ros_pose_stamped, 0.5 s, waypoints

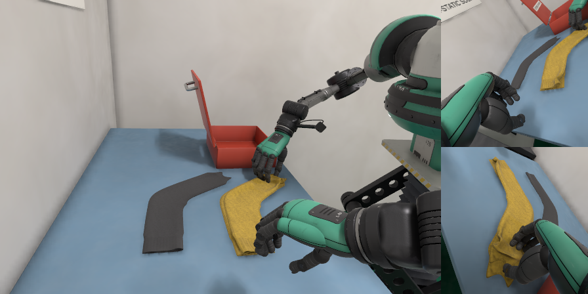R 365 -112 16, 1 2 -100, 59 80 2, 34, tips 15 21 124, 21 70 125, 4 71 124, -12 72 121, -28 74 110. L 362 340 117, 27 -21 -94, -73 59 -34, 26, tips 15 -26 125, 21 -67 125, 4 -67 125, -13 -67 122, -28 -69 109. Base. Camera 428 693 418, 12 -92 -37, -99 -15 6
right_pose: {position: {x: 0.3653, y: -0.1115, z: 0.0164}, orientation: {x: 0.312, y: 0.950, z: 0.010, w: 0.002}}
right_gripper: {position: 0.0344}
right_thumb: {thumb_x: 0.0149, thumb_y: 0.0212, thumb_z: 0.1243}
right_index: {index_x: 0.0211, index_y: 0.0704, index_z: 0.1251}
right_middle: {middle_x: 0.0042, middle_y: 0.0709, middle_z: 0.1244}
right_ring: {ring_x: -0.0124, ring_y: 0.0725, ring_z: 0.1212}
right_little: {little_x: -0.0277, little_y: 0.0740, little_z: 0.1095}
left_pose: {position: {x: 0.3624, y: 0.3401, z: 0.1166}, orientation: {x: -0.424, y: 0.889, z: -0.156, w: 0.077}}
left_gripper: {position: 0.0257}
left_thumb: {thumb_x: 0.0148, thumb_y: -0.0262, thumb_z: 0.1248}
left_index: {index_x: 0.0208, index_y: -0.0669, index_z: 0.1253}
left_middle: {middle_x: 0.0038, middle_y: -0.0669, middle_z: 0.1251}
left_ring: {ring_x: -0.0129, ring_y: -0.0674, ring_z: 0.1221}
left_little: {little_x: -0.0277, little_y: -0.0691, little_z: 0.1093}
base: {forward: 0.0000, left: 0.0000, turn_left: 0.000}

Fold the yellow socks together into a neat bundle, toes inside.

right_pose: {position: {x: 0.3689, y: -0.1074, z: 0.0102}, orientation: {x: 0.317, y: 0.948, z: 0.005, w: 0.003}}
right_gripper: {position: 0.0200}
right_thumb: {thumb_x: 0.0146, thumb_y: 0.0288, thumb_z: 0.1244}
right_index: {index_x: 0.0210, index_y: 0.0641, index_z: 0.1251}
right_middle: {middle_x: 0.0041, middle_y: 0.0631, middle_z: 0.1256}
right_ring: {ring_x: -0.0124, ring_y: 0.0646, ring_z: 0.1212}
right_little: {little_x: -0.0278, little_y: 0.0635, little_z: 0.1095}
left_pose: {position: {x: 0.3632, y: 0.3400, z: 0.1166}, orientation: {x: -0.424, y: 0.889, z: -0.155, w: 0.076}}
left_index: {index_x: 0.0208, index_y: -0.0667, index_z: 0.1252}
left_middle: {middle_x: 0.0037, middle_y: -0.0675, middle_z: 0.1251}
left_little: {little_x: -0.0276, little_y: -0.0691, little_z: 0.1093}
base: {forward: 0.0001, left: -0.0008, turn_left: 0.000}
